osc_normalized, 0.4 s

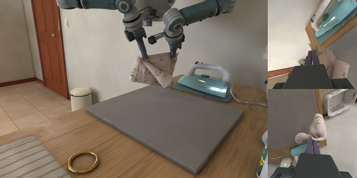R 190 -11 208, -46 34 -82, -87 -36 34, 2. L 133 121 207, -77 24 -59, 64 27 -72, 2. Camera 922 -82 318, -94 4 -33, 3 100 2

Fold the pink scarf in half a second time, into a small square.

[0.054, -0.064, 0.061, -0.234, -0.188, 0.164, 0.87, 0.021, -0.082, 0.057, -0.046, 0.088, 0.076, 0.95]
